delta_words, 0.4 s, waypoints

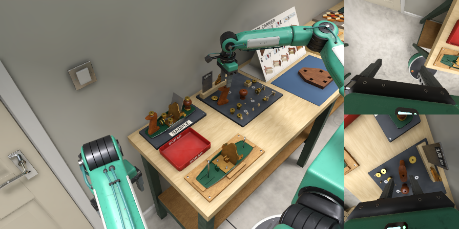R 196 743 992, 0 100 -1, -35 1 94, 44. L -189 635 337, 0 100 0, 72 0 70, 110. Base. Camera 894, -6 69 73, 100 9 0

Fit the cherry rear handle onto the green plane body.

R left 2 down 56 away 6 tipaway 1 L right 0 tipaway 0 B500500500
